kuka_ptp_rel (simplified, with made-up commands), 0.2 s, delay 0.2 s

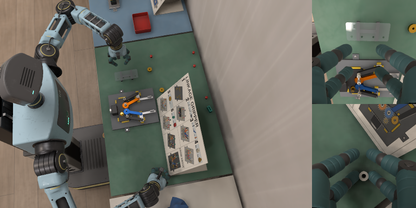R joints 9 67 -23 102 -92 54 -132, 479 -303 26, 34 46 -82, 81 -59 0, 8, tips 19 -13 131, 19 11 131, -19 13 131, -19 -14 131. L joints 61 72 -53 128 -91 103 53, 375 272 182, 0 0 -100, 100 0 0, 31, tips 19 23 132, 19 -24 131, -19 -24 131, -19 24 131. Torso joints 704. Base. Camera 444 -463 1371, 5 36 -93, 98 -18 -2

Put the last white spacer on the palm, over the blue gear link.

R: PTP_REL {A1 -0.08, A2 1.87, A3 1.01, A4 2.33, A5 0.76, A6 0.56, A7 1.90}
R: GRIP(8.6)
L: PTP_REL {A1 -0.03, A2 0.13, A3 0.03, A4 0.09, A5 0.04, A6 -0.06, A7 -0.02}
L: GRIP(31.4)
